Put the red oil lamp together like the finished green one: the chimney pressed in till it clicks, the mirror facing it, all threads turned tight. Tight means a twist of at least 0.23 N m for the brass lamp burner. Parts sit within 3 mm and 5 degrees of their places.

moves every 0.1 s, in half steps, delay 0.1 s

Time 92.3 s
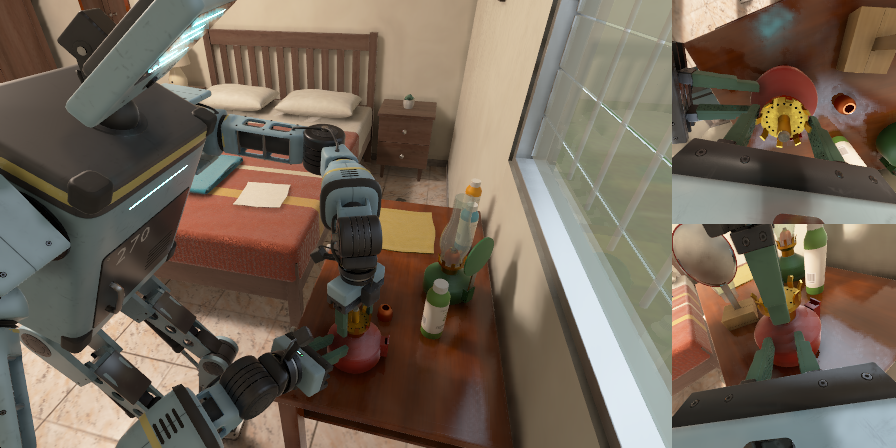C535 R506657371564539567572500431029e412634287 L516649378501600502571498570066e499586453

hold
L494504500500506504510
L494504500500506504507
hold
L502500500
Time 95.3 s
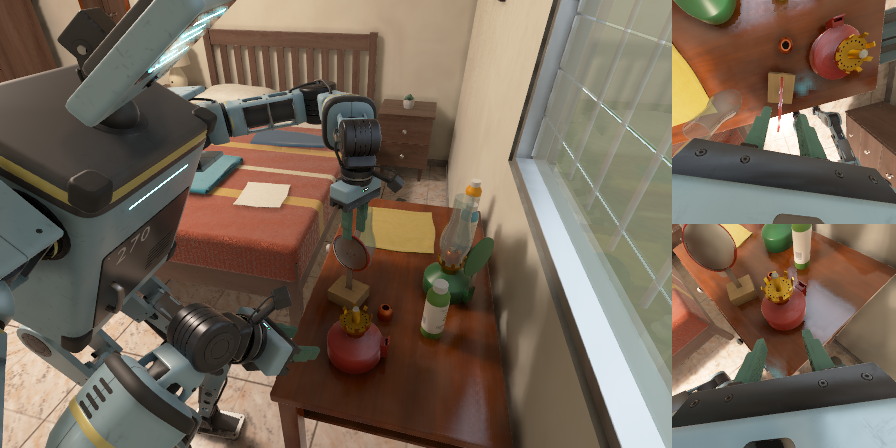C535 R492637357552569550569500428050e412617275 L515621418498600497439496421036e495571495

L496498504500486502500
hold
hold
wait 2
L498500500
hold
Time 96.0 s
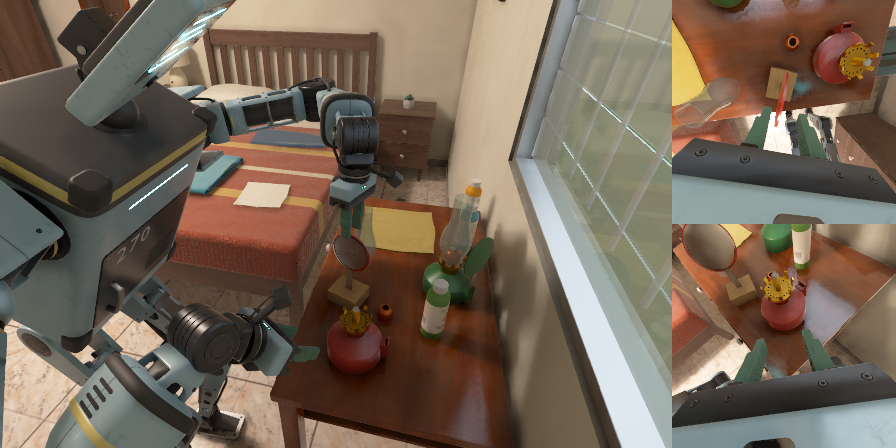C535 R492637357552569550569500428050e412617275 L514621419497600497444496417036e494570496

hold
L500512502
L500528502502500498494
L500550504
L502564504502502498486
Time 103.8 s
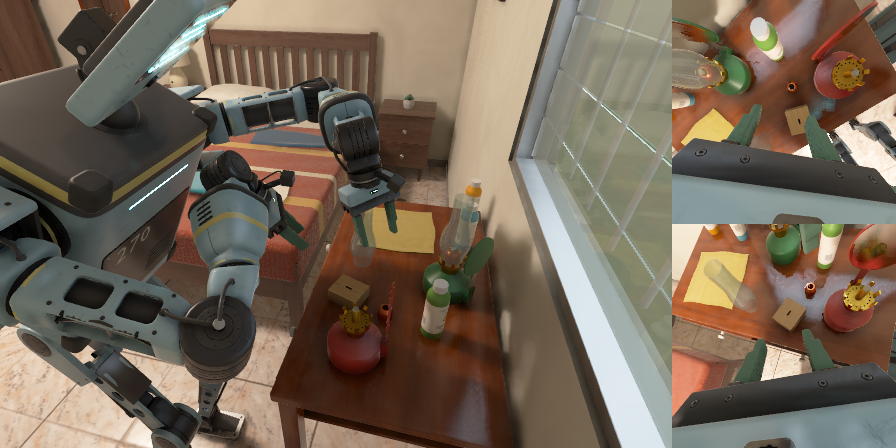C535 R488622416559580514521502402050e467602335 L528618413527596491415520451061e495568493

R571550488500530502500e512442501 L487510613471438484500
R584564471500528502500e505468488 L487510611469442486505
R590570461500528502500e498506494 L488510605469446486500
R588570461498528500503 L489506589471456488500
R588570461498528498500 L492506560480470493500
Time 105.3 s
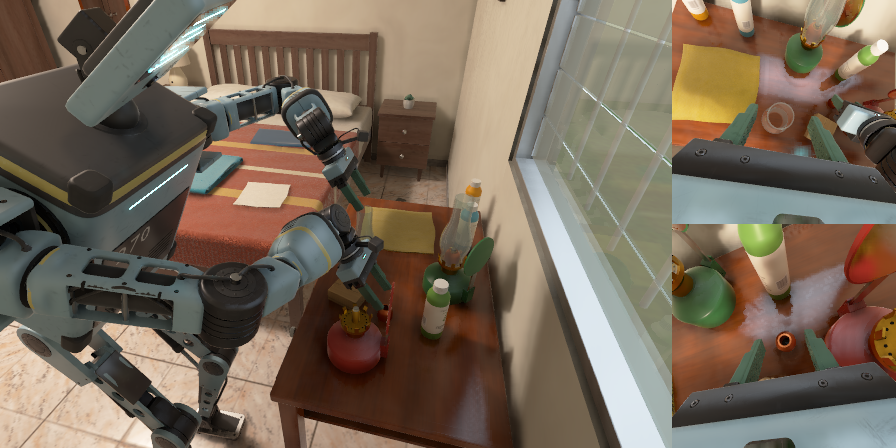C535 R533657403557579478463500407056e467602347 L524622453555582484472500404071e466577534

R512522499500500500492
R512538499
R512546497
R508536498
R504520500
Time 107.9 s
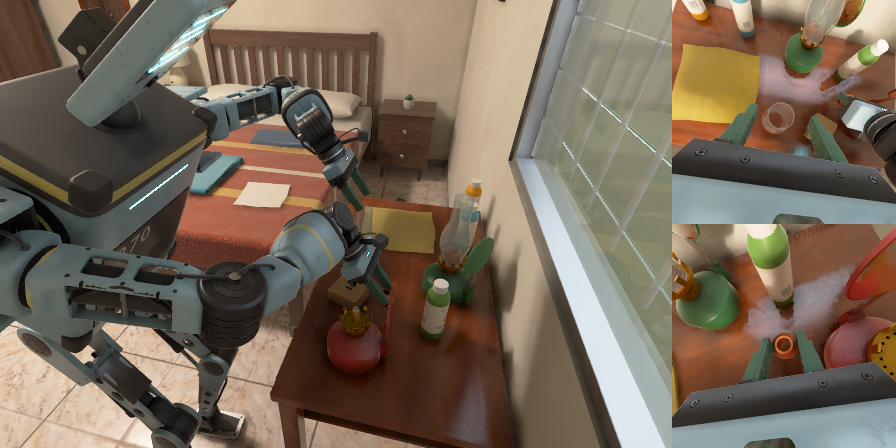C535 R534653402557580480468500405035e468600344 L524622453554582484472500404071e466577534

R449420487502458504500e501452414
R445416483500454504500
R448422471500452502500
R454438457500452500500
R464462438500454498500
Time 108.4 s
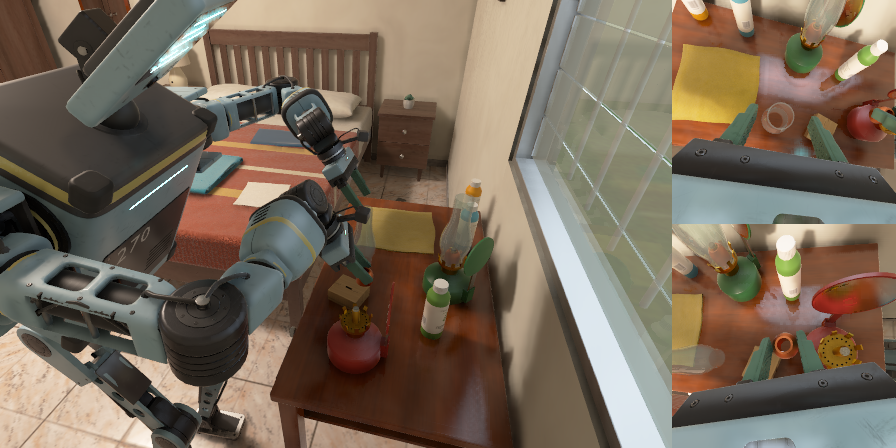C535 R521633397558581504506500400035e467589321 L524622453555582484472500404071e466577534

R472484424500458496500
R480502429502466496500
R485510445502478498500e454502431
R490512467500490500500
R493510484
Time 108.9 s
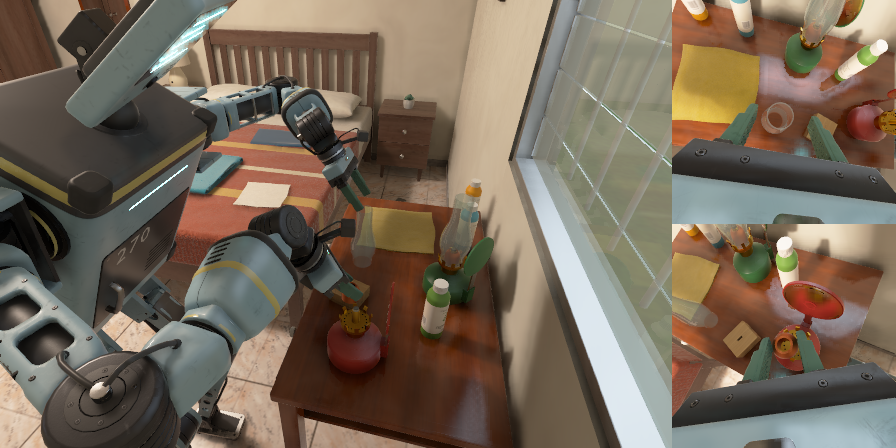C535 R514629379556579525540500408035e453587294 L524622452555582484472500404071e466577534

hold
R500502498500500500500
hold
hold
R506502502 L506508500
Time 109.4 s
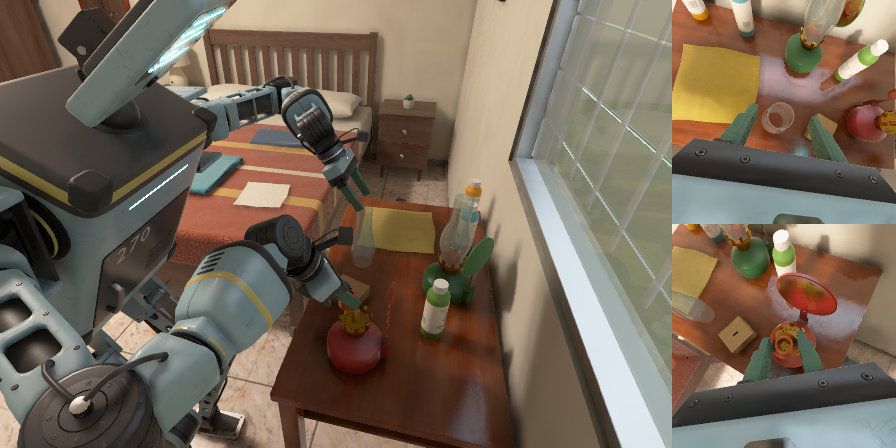C535 R513630378555580525541500409035e452587293 L524622453554582484472500404071e466577534

R512506503 L512522499500500500494
R518512505 L516542497
R520514505 L520554497500500500487
R512516503 L518554499
R504518500 L510548499
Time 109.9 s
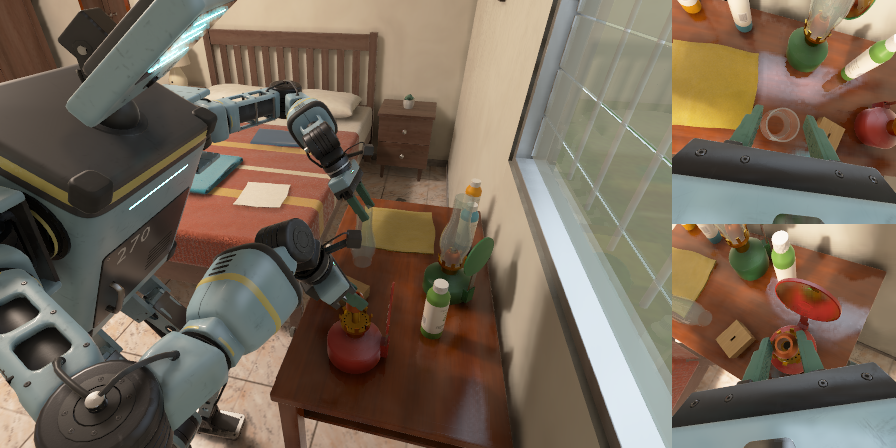C535 R517633379555580525541500409035e454589295 L528631452554583485472500404057e468580533

R500524500 L504532498
R500528500 L502516500
R500532500 L502506500
R500534500 L500502500
R500526500
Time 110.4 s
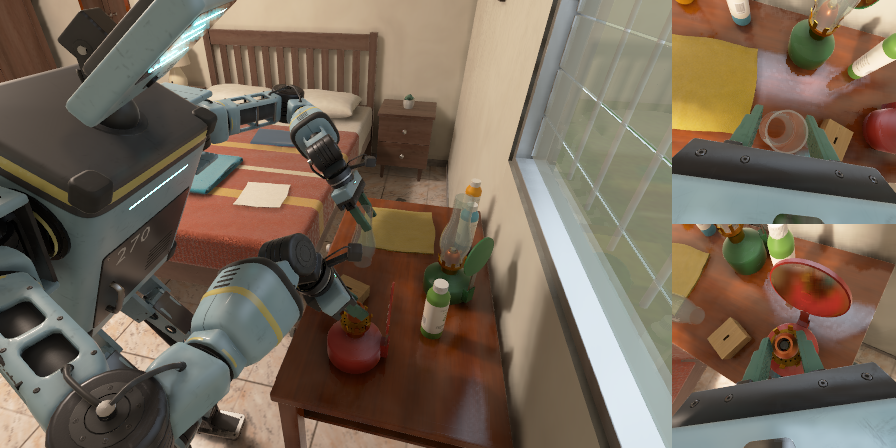C535 R517641379555580525541500409035e453594296 L529638452554582484472500404057e469583532

R500514500
R500506500
hold
L500502500500500500460
L500502500500500500460
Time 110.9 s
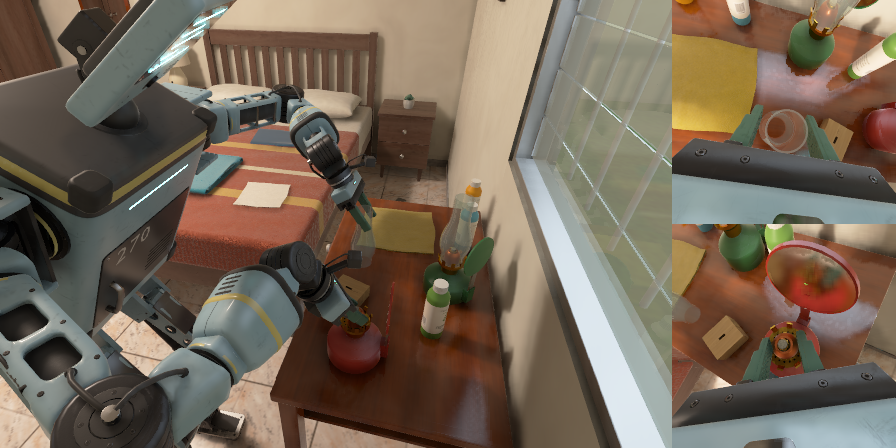C535 R517643379555579525541500409035e453595296 L529638452554582484472500404055e469583532

L500500500500500500460
L500500500500500500490
L500496500500500500490
L500482500500500500490
L500464500e498482504
L500450500e498474504
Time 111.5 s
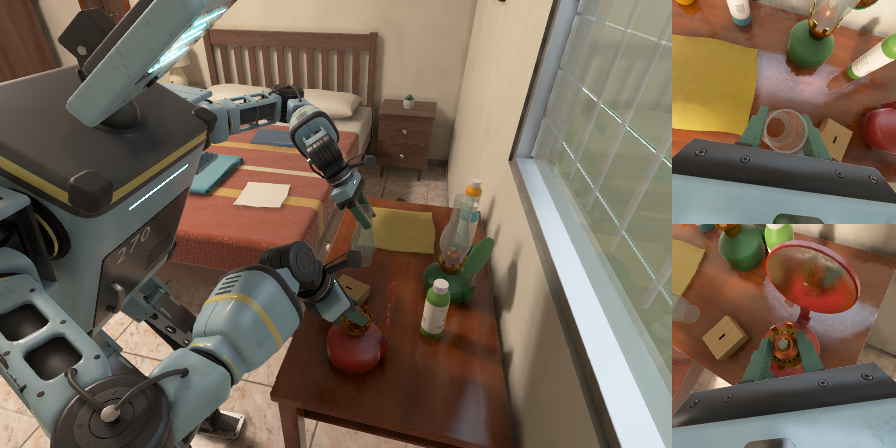C535 R517643379555579525541500409035e453595296 L528636452554582484472500404044e469583532

L500446500
L500466500
hold
hold
R500502500500500500510
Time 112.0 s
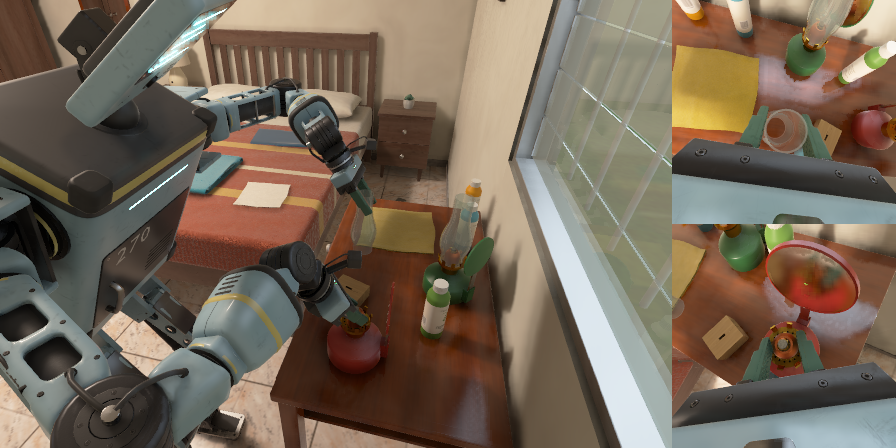C535 R517643379555579525541500409035e453595296 L528626452554582484472500404044e468578532

R500502500500500500507
L500498500
hold
R500496500 L500498498
R500490500e502488500 L499494484500504500500
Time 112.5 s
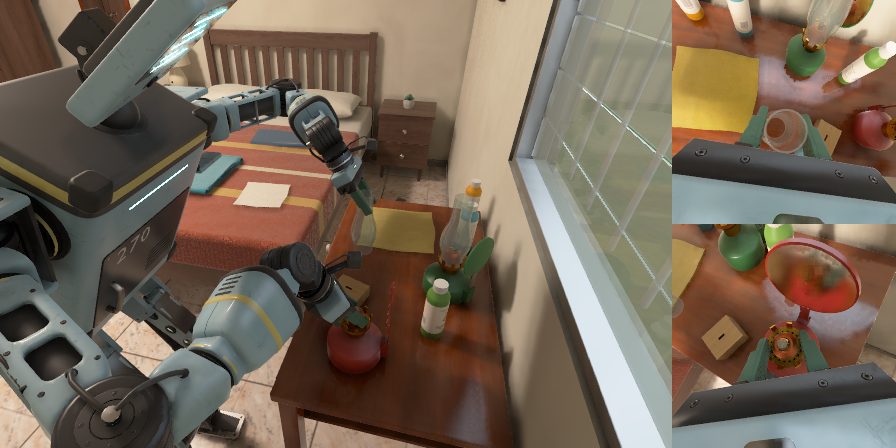C535 R517643379555580525541500409042e453596296 L528626452554582484472500404044e468578532

R500482500e502482498 L496488466500508502500
R496466496500498498500 L492476437500514502500
R489456489500494498500 L487466409500520502500
R471460474502488496500 L484460391502524502500
R454478457504482494504 L483456385502528500500e563478422
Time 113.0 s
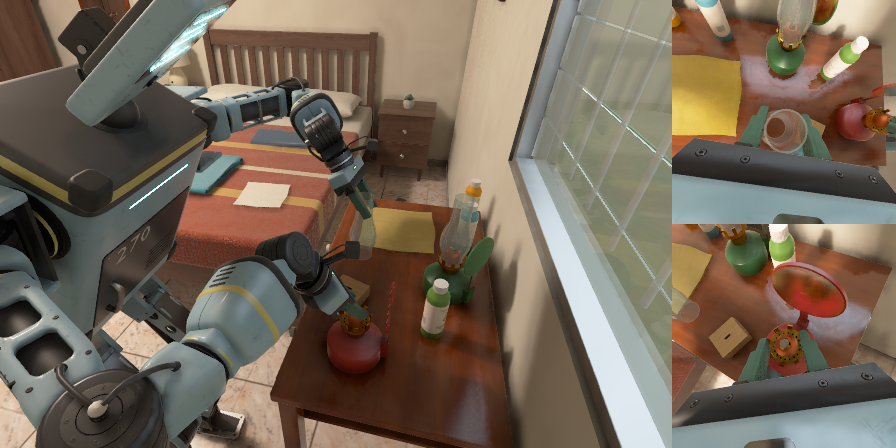C535 R515635377556579527544500410042e450590291 L526620436551583478460500408044e480576521

R437498442506476492500 L483456381500528500500e557472417
R428512436507472490504 L483454381498528500500e549470417
R428516436507472490500 L483452381498528500500
R435518442507474490500 L483456383498528500500
R454512459504482492500 L485456385496528498500
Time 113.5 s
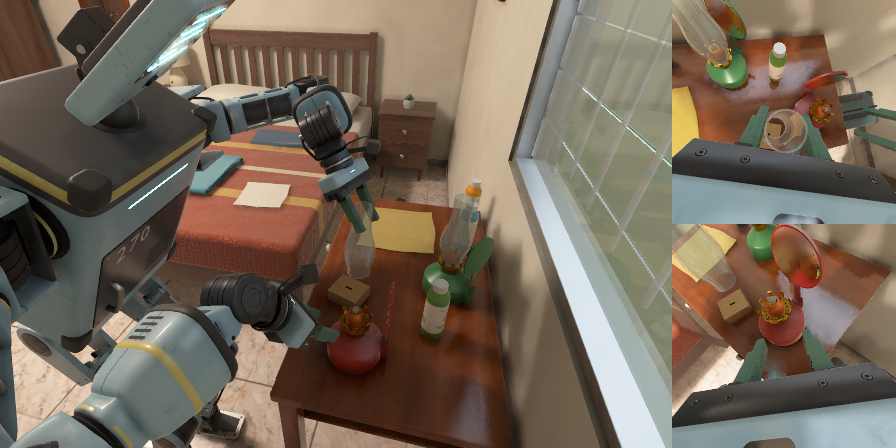C535 R499635362554573543562500421050e429591273 L522609406544584467439500420044e492569502

R473506476502490496500 L487460389496526498500e523476409
R488504491502496498500e481490489 L488474405498520498500
Re496492498 L490488427498514498500
R500500500 L495498456498508500500
L497506478
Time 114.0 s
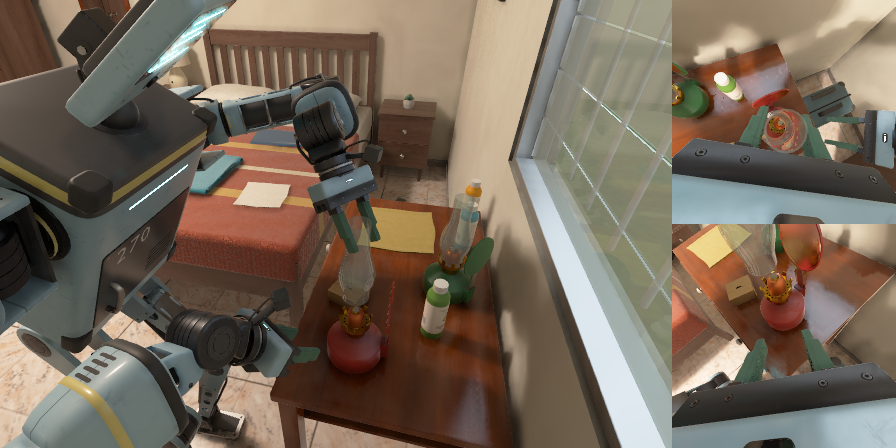C535 R492637356553569550569500427050e418590267 L519601377536583457424500436044e498565478

L498506494
hold
hold
hold
L502506500
L504514498
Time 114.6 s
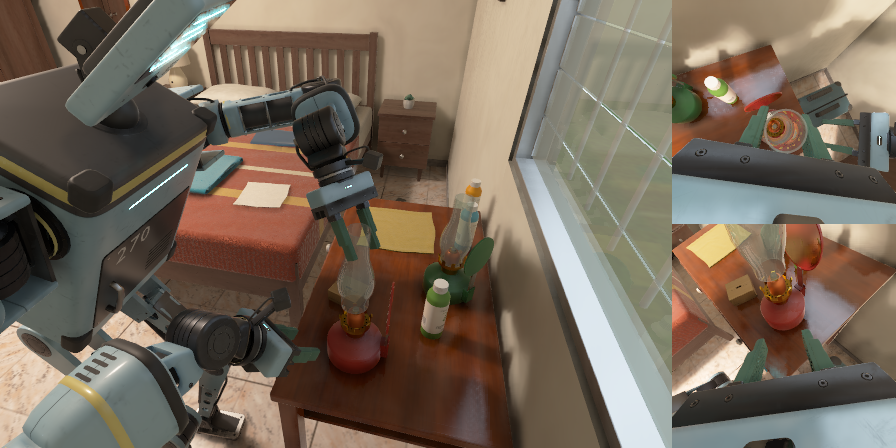C535 R492637356553569550569500427050e418590267 L518602375536583456423500436044e498565477

L504524498
L502532498
L502534500
L500532500
L500526500
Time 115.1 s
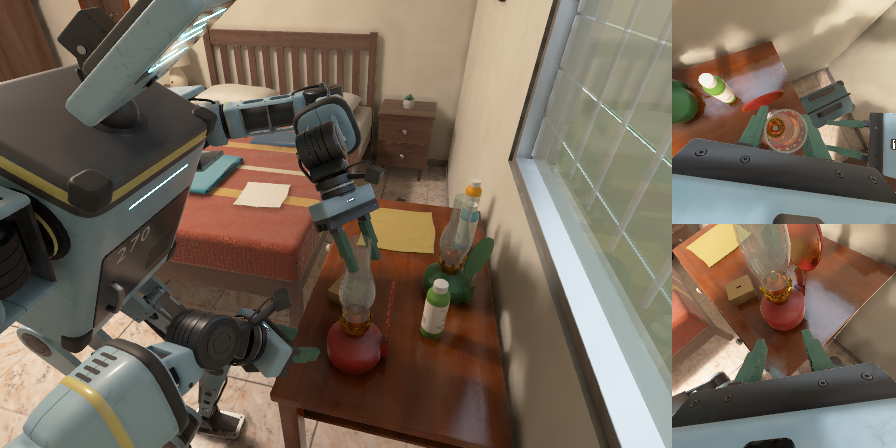C535 R492637356553569550569500427050e418590267 L519610375536582456423500436044e499570477

L500522500
L500518502
L500516502
L500520500
L502524500
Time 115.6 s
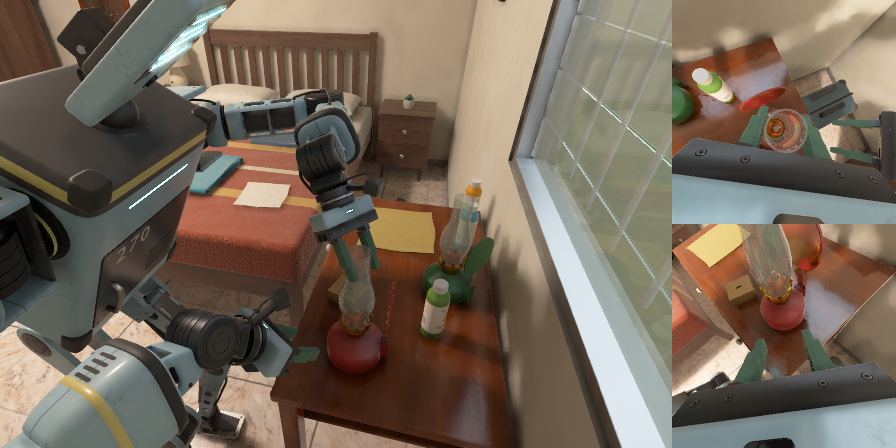C535 R492637356553569550569500427050e418590267 L519614375536582456423500436044e499572477

L502528500
L502528502
hold
hold
L502524502
L502520502
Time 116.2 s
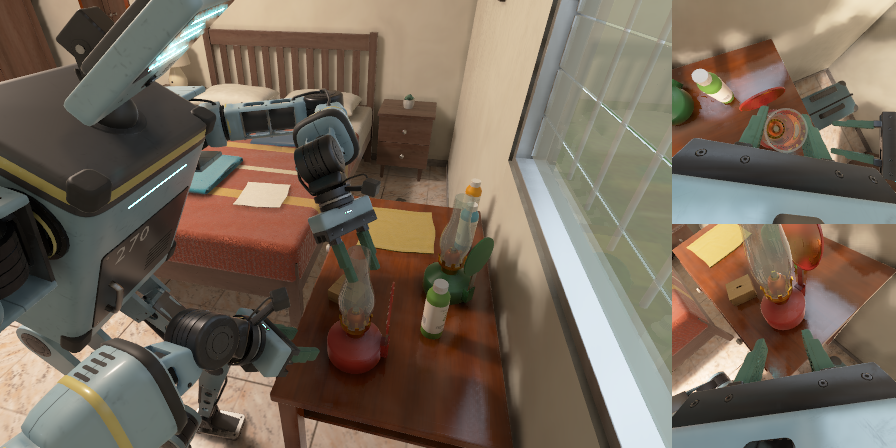C535 R492637356553569550569500427050e418590267 L519614375537581455423500436044e499573477

L502512502
L502504502
L502500500
L502496500
hold
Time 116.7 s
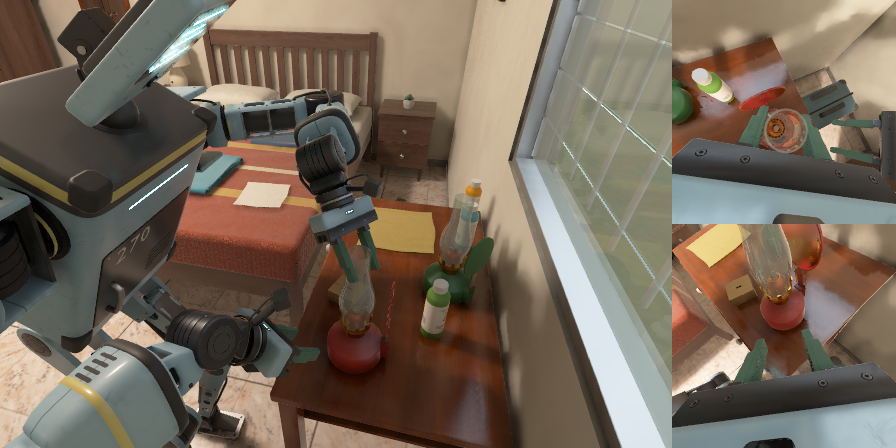C535 R492637356553569550569500427050e418590267 L519614375536582456423500436044e499572477

hold
hold
R500500500 L500496500500500500510
L500496500500500500507
hold
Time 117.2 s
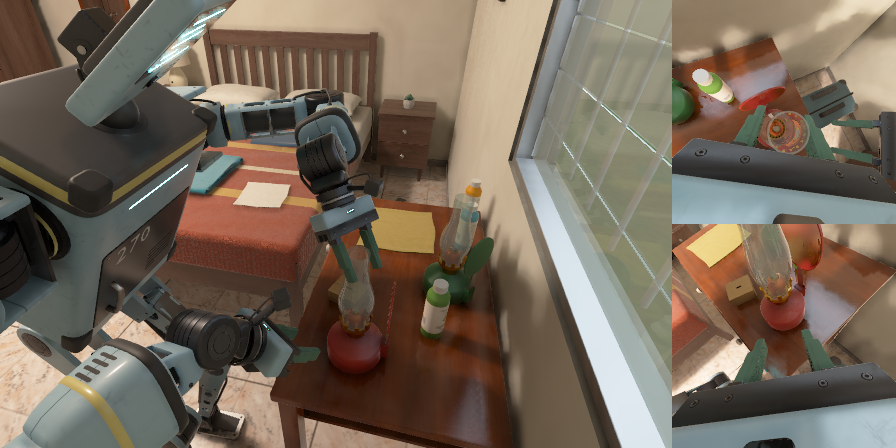C535 R492637356553569550569500427050e418590267 L519613375536582456423500436053e499572477

L498502502
L498500502500500500510
L498494502
L498482504500500500519
L493462510
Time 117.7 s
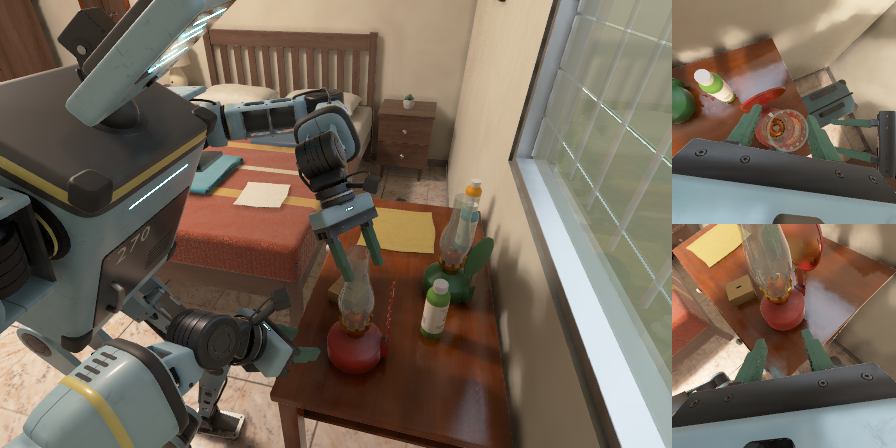C535 R492637356553569550569500427050e418590267 L519611375536582456423500436070e499571477

L485444517
L472436532e490460527
L461438546e488460541
L455448555e483468549
L453460555
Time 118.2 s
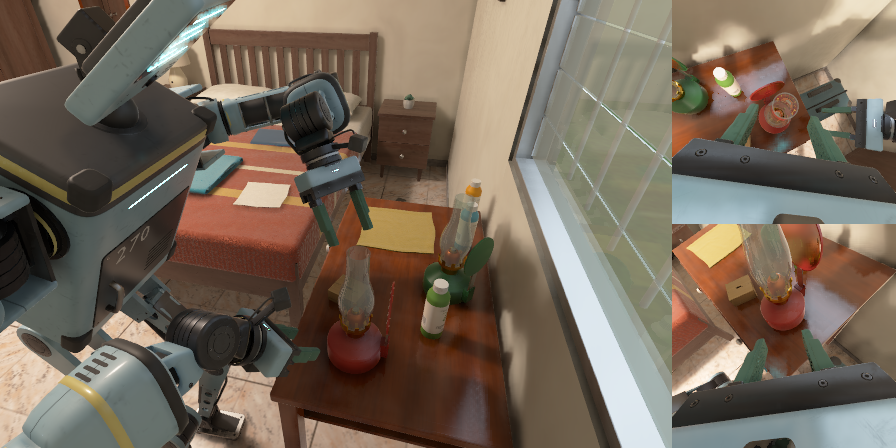C535 R492637356553569550569500427050e418589267 L512596384537582456423500436070e497563484

L463474544
L478482527
L489496513
hold
hold
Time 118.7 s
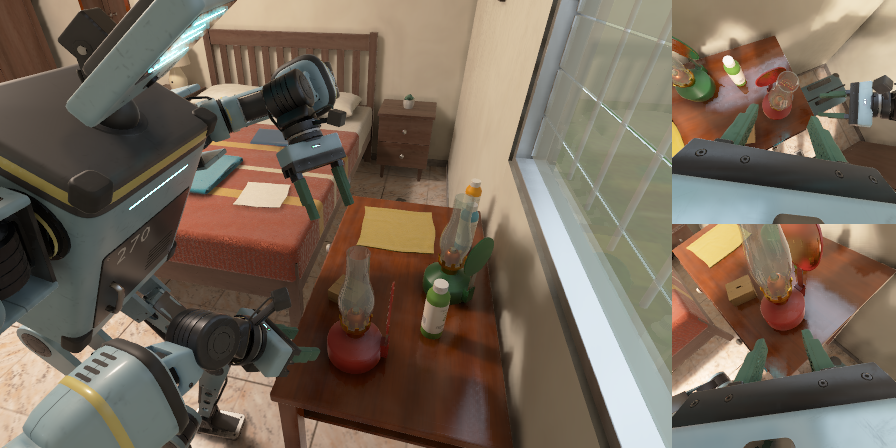C535 R492637356553569550569500427050e418590267 L505591392536582456423500436070e494560493

hold
hold
hold
hold
hold
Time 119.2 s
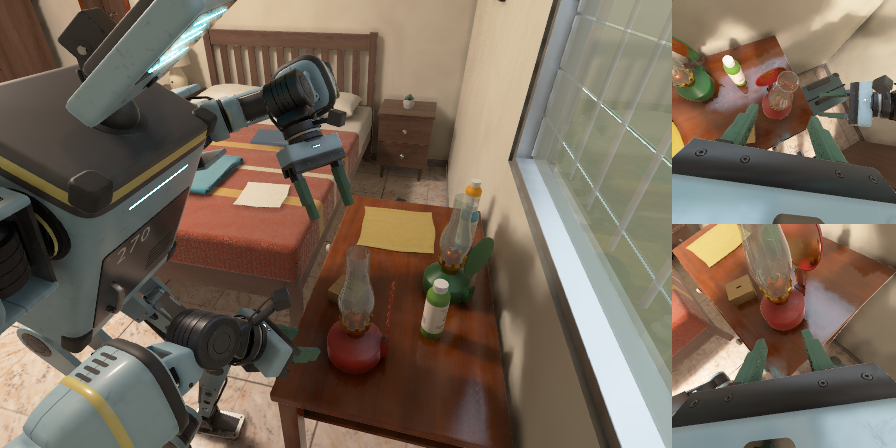C535 R492637356553569550569500427050e418590267 L505591392536582456423500436070e494560493

hold
hold
hold
hold
hold
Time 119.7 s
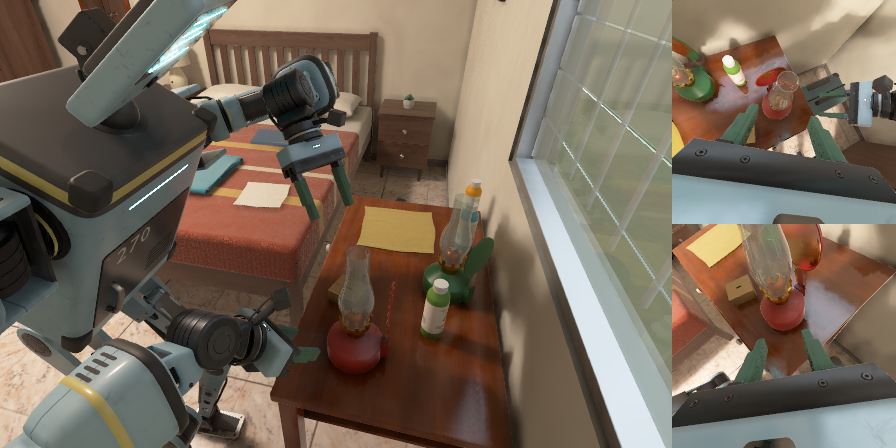C535 R492637356553569550569500427050e418590267 L505591392536582456423500436070e494560493

done
